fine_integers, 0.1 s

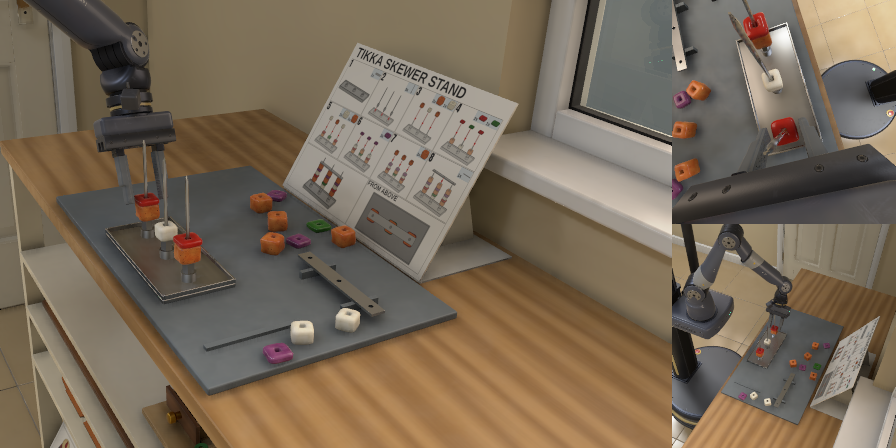R 462 42 90, -1 -41 -91, -100 1 1, 43. Base. Camera 56 -1072 585, 51 75 -42, 84 -54 6
46186,4157,8957,19815,-19867,4112,4286,0,0,0

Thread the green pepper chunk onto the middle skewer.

46237,5052,9699,19818,-19870,4112,4286,-2,-3,-4
